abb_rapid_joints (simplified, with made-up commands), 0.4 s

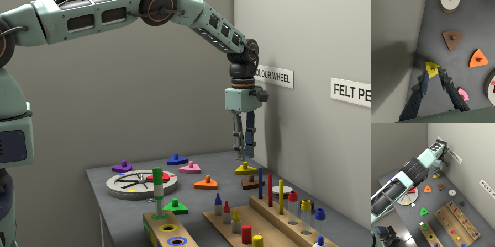R joints -8 74 30 50 -32 62 -87, 659 229 863, 0 0 -100, -86 -50 0, 30. Torso joints 435. Base. Camera 119 -1057 1239, 27 94 -20, 96 -29 -5
MoveAbsJ [-7.9,74.1,29.7,50.3,-32.5,62.0,-86.9], v10, fine, tool0;
g_MoveTo 29.7;
Set_torso [435.4];
Set_base [0.0,0.0,0.0];

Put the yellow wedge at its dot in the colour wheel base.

MoveAbsJ [-8.4,76.5,29.2,49.1,-32.8,60.5,-87.0], v60, fine, tool0;
Set_base [-0.1,-0.1,0.0];
